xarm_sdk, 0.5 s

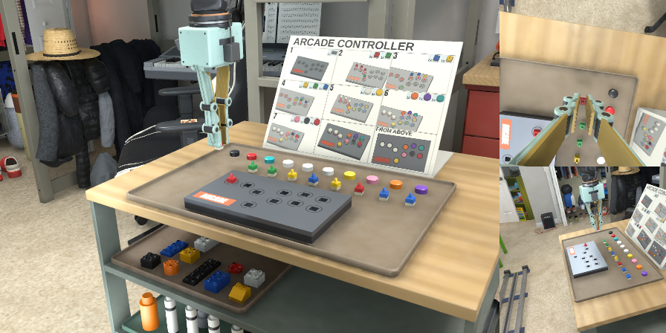R 878 371 82, 1 0 -100, 100 0 1, 13. Camera 35 -286 418, 77 53 -36, 55 -83 -4
arm.set_servo_cartesian([877.6, 371.5, 81.8, 179.3, -0.2, 89.9])
arm.set_gripper_position(65)

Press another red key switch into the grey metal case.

arm.set_servo_cartesian([810.9, 276.3, 93.5, 179.9, 0.0, 89.4])
arm.set_gripper_position(0)
